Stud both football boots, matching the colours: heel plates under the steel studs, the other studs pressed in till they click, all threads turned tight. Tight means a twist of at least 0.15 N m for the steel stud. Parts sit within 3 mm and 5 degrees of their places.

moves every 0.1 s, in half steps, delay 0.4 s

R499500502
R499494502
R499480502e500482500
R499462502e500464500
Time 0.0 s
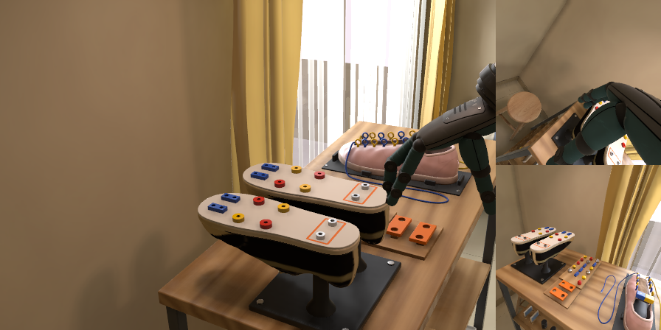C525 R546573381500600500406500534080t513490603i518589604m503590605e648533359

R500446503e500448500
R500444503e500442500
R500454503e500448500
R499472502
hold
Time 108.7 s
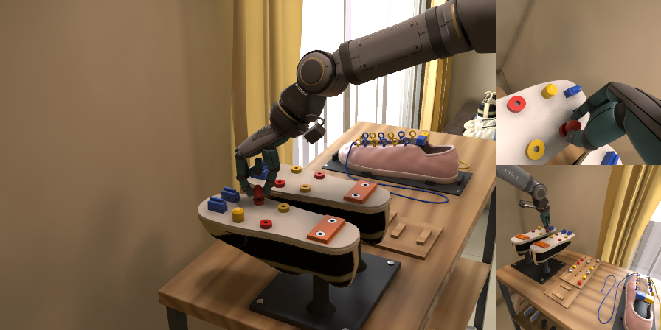C525 R497605454500600500401500514005t506526604i514551605m505538553e590535420

hold
hold
hold
hold
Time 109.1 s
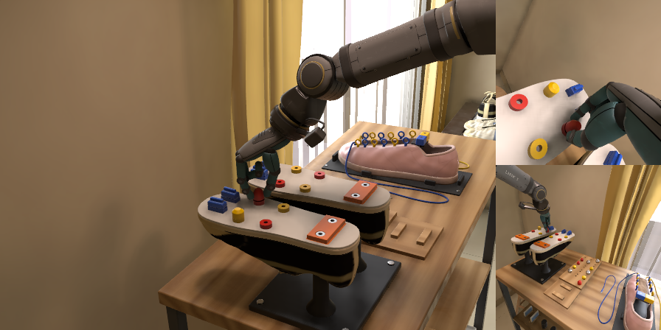C525 R497606454500600500401500514005t506526604i514551605m505538553e590535420

R501500503
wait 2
R502504505t502515495i502485494m500500501
R502508508t503521492i503479491
R502512508t502522492i503478490
R505518507t504526489i504475487
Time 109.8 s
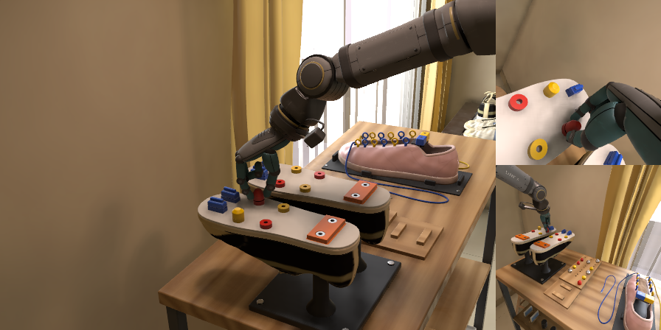C525 R497607454500600500401500514005t506526604i514551605m505538553e590536420

R505522507t507529487i502474486m500500499
R505526507t511532484i502473483
R506530510t515534482i504471480
R507534513t521536480i506469477
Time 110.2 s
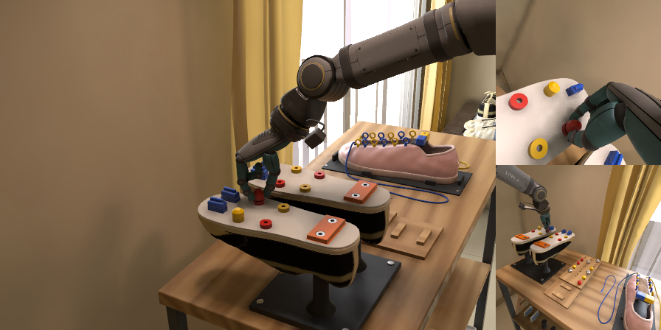C525 R497607454499600500401499514003t504527603i516549605m505538553e590536420

Rt523536479i506469476
Rt523522488i505481486
Rt514514493i498504508
Ri497508512
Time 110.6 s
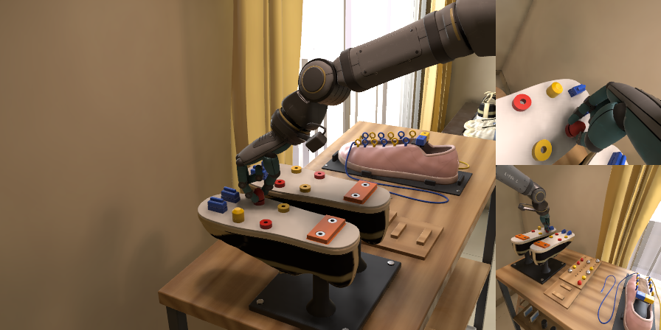C525 R497608453498600500401498514000t495532600i516543602m505538553e590536420

R500514491i498506507
Ri500502502
R497506494t510510495i499505504m500499500
R494490494t507498503i496518512m500497503
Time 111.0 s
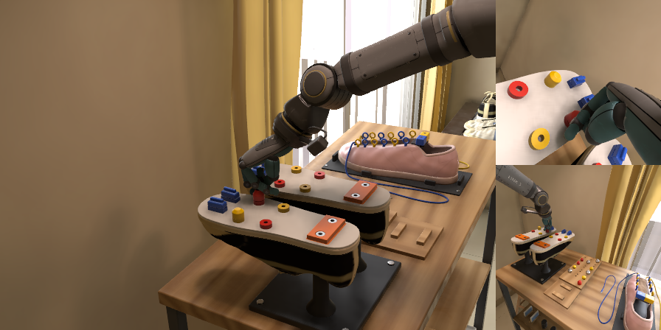C525 R498610456499600500401499514000t506552591i521514584m506540552e590536421

R494474494t504481509i494532517m500496506
R494464494t506472511i493536518m500497506
R494460494t509471509i493539516
R493464496t510476505i494541510m500500504
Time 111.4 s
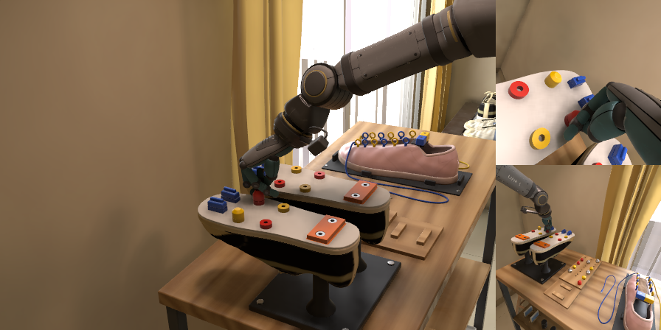C525 R498610456499600500401499514000t505552593i520515586m506540553e590536421

R495472502t506489502i495539507
R495484504t502500500i496536503
Rt500505499i500501500
Ri501487500
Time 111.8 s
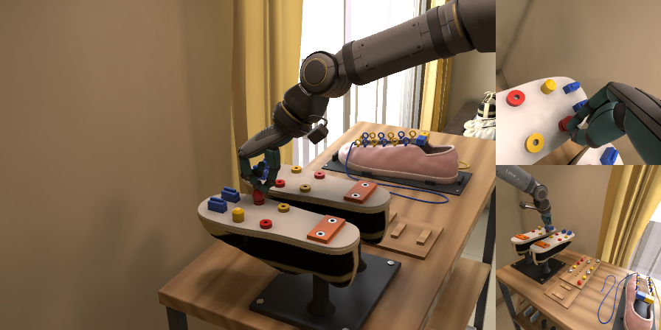C525 R498605455499600500401499514000t508529603i516535599m506537559e591535421

Rt499502500i501483500
Rt499502500i501501499
Rt500503500i501501499
Rt500503500i501497500
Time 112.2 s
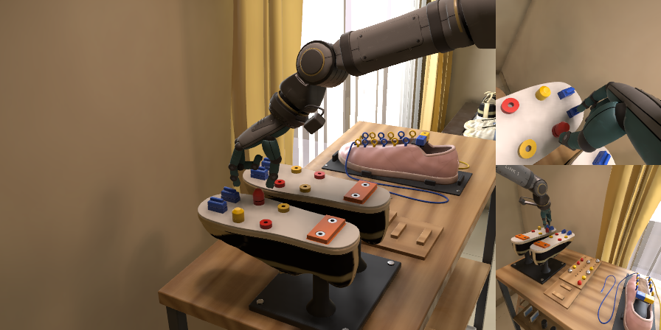C525 R497602455500600500401500514022t513521605i511573605m506537562e591535420

Rt500503500i500496500
Rt500503500i500496500
Rt500504500i500495500
Rt500504500
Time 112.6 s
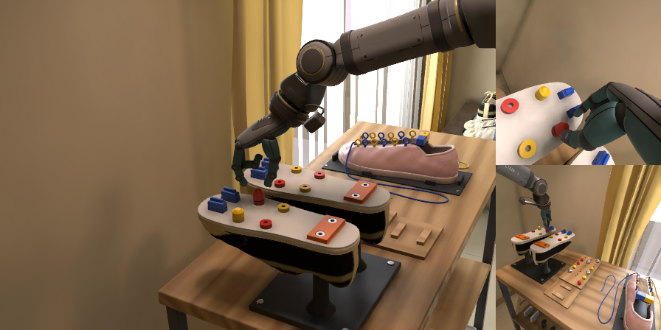C525 R497601455500600500401500514014t513523604i512563605m506537562e591535420

Rt500504500i500496500
Rt500504500i500495500
Ri500495500
Ri500495500
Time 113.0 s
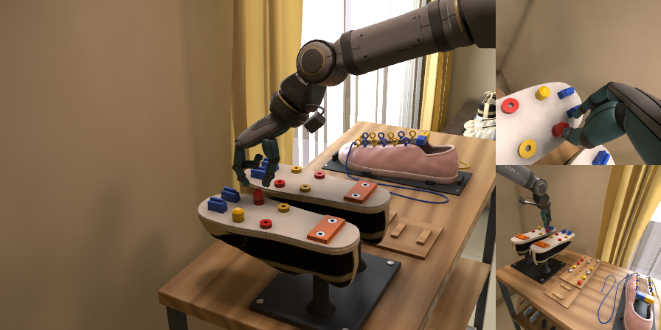C525 R497601455500600500401500514008t513527604i513558605m506537562e591535420

Ri501495500
Rt500507498i501493498
Rt499500500i500498500
Ri500499500
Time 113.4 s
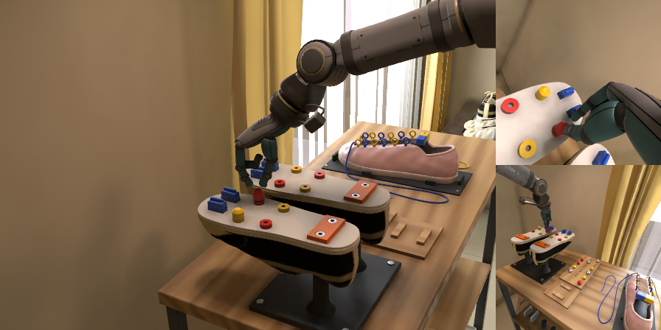C525 R497601455500600500401500514000t513531605i513552605m506537562e591535420

Rt500497501
hold
hold
hold
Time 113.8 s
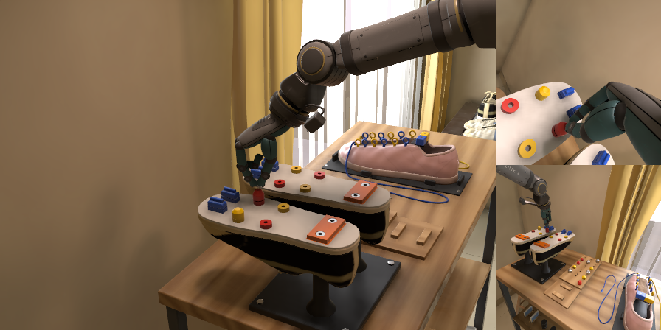C525 R497601455500600500401500514000t513533604i514547605m506537562e591535420

R499502502
R499508502
R499516502
R500520500
R502520501
R502520501
R500524500
R499528502
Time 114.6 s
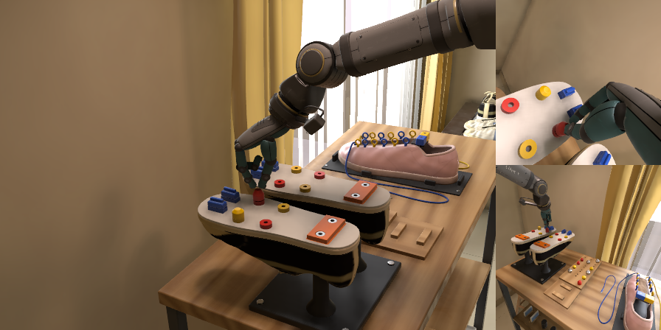C525 R497602455500600500401500514000t513532605i514546605m506537562e591535420

R499532502
R499532502i500499500
Ri501495499
Rt501508498i501493499
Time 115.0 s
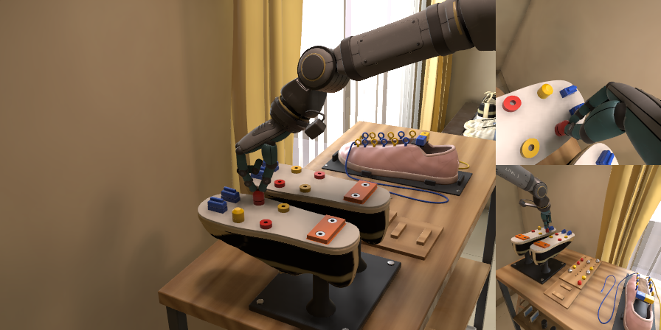C525 R497604455499600500401499514000t513532605i513547605m506537562e591535421

Rt500510497i501492498
Rt500511497i501491498
Rt501512497i502489497
Rt501513497i502488497
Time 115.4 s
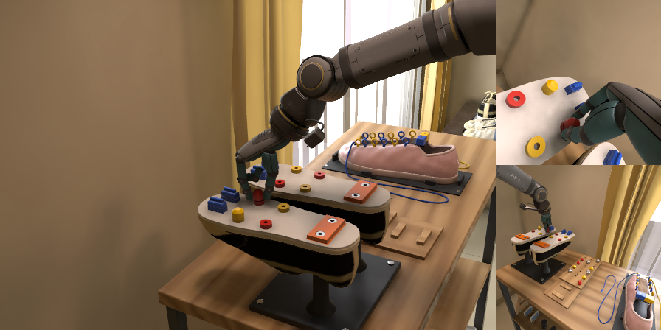C525 R497608455500600500401500514007t512525606i513552607m506537562e590536421

R499502502t502514496
R499508502t502515496i502487496
R499510502t502516495i502486495
Rt502517495i502485495
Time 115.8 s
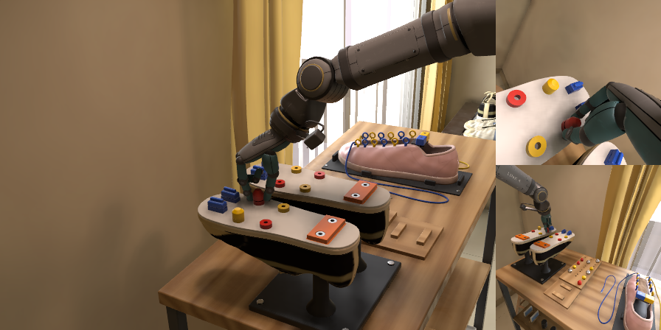C525 R497608455500600500401500514006t512526606i513552607m506537562e590536421

Rt502518494i503484494
Rt502519493i503483494
Rt502520493
R500506500t501521493i502482494
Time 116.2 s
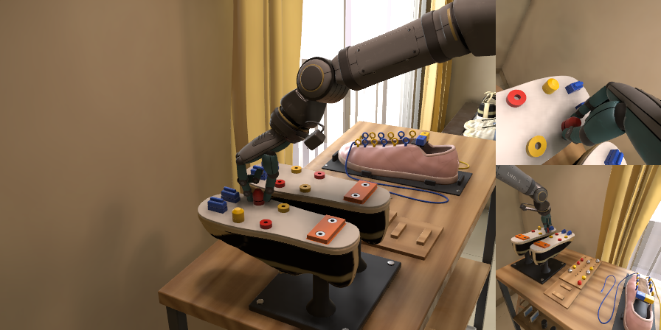C525 R497608455500600500401500514006t512526606i513552607m506537562e590536421

Rt500514496i501487496
Ri502486496m500500499
Rt501517495i503483494m500500497
R499508502
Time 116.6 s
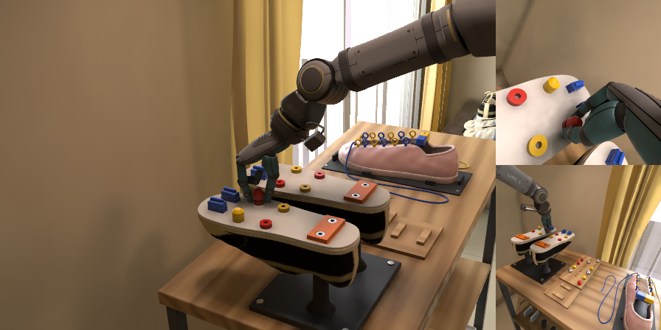C525 R497608455500600500401500514005t513526605i513551606m506537562e589536421

R499514502t501516495i503484494m500500497
Rm500500497
hold
Rt500518494i503482494m500500497
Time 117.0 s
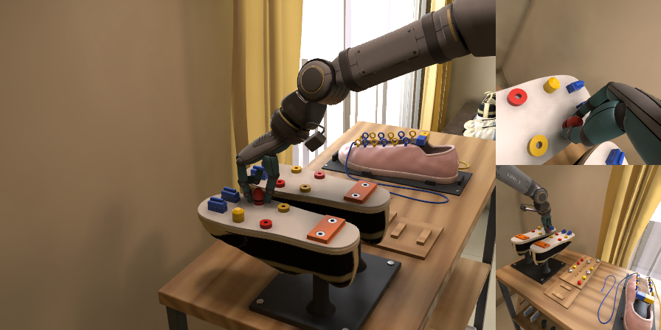C525 R497608455499600500401499514005t513526606i513552607m506537560e589536421

R500514500t501521492i504479492
Rt501523492i504478491m500500498
Rt501522492m500500498
R499516502m500500498
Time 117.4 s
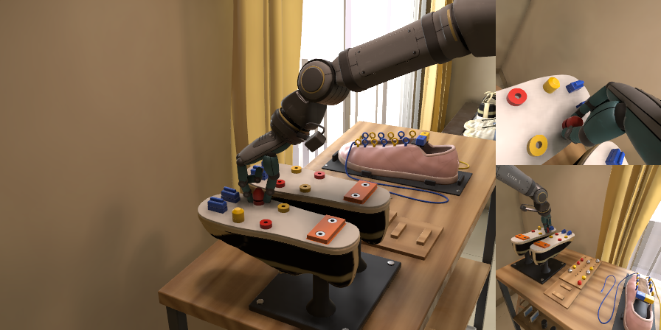C525 R497608455499600500401499514006t513526606i513552606m506537557e589536421

R499520502
R499524502
hold
hold
hold
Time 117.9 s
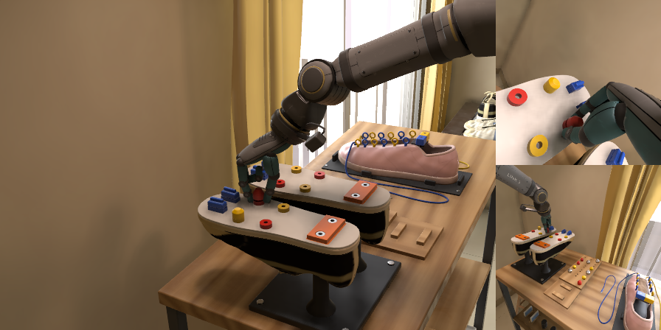C525 R497609455499600500401499514005t513526605i513551606m506537554e589536421

R499530502
R499534502
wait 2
Rt501523492i504477491m500501499
Rt502524491
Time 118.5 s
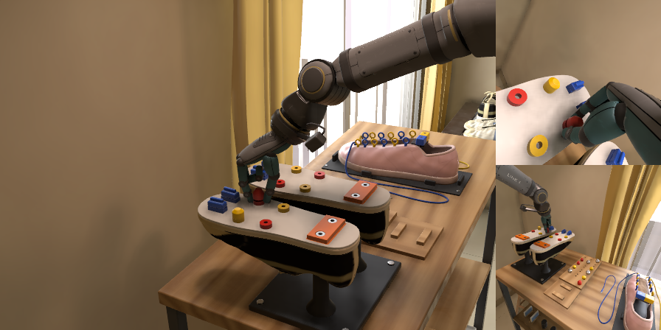C525 R497609455499600500401499514005t513526605i513551606m506537554e589536421

hold
hold
R499540497t501523492i503478491
R499544497
hold
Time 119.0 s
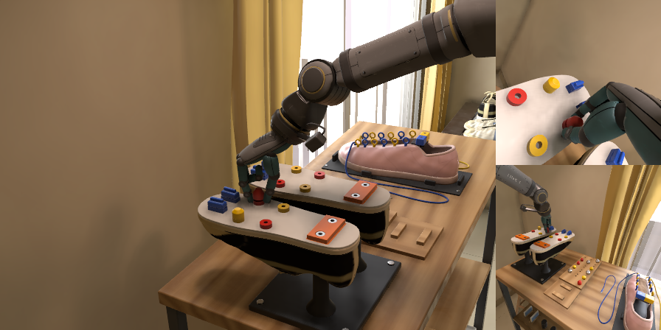C525 R497609455499600500401499514006t514526605i514551606m506538553e589536422

Rt501522492i504479491
hold
Ri504479492
Rt501523492i504477491
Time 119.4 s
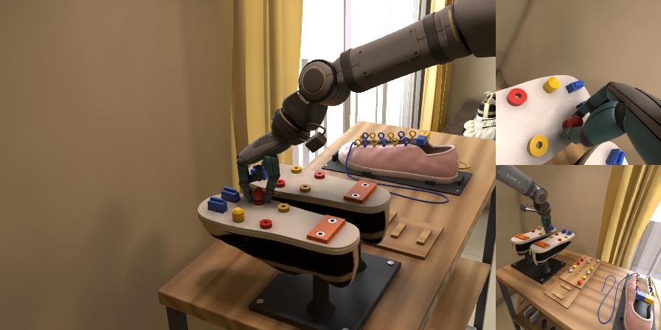C525 R497609455498600500401498514006t513526605i513551606m506538553e589536422

Rt502527490i505474489
R500532500t501514496i502486496
R500510500t499500500i499500500
R500500500t500499500i500501500
R500498500t500498500i500502500
Rt500498500i500503500
R502496501t500498500i500503500
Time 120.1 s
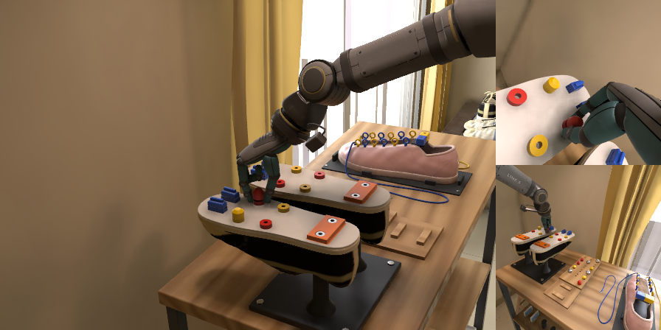C525 R497609455499600500401499514006t513526605i513551606m506538553e589536422

R501492503t500494499i500508499m500498503
R501486503t500495499m500499503
R499484502t500497499i500505499m499499506
Ri500501500m499500505
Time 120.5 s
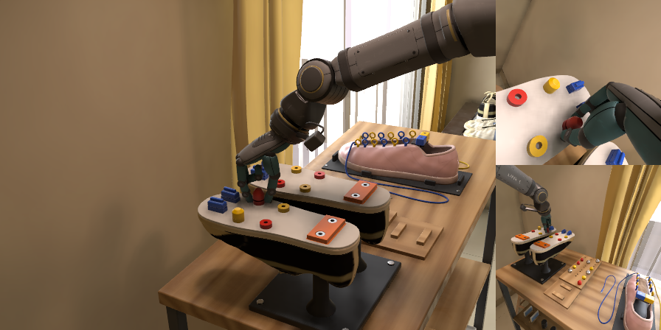C525 R497608455500600500401500514010t513523605i513554606m506538553e590536421

R500494500m500500505
Ri500499500m500500504
Rm500500502
Rm500500502
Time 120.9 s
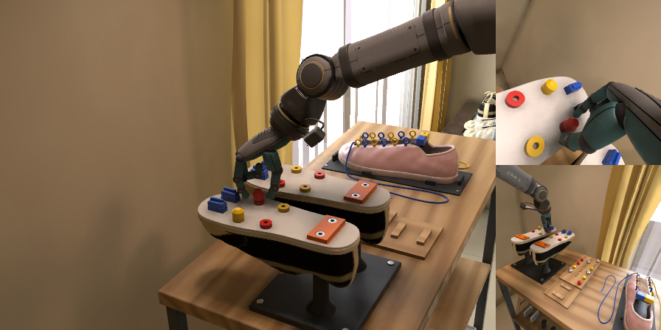C525 R497607455500600500401500514017t513519604i513560605m505537557e590536421

Rt500502500i500496500
Rt500505500i500494500
hold
Ri500494500
Rt499504500i500494500
Ri500494500
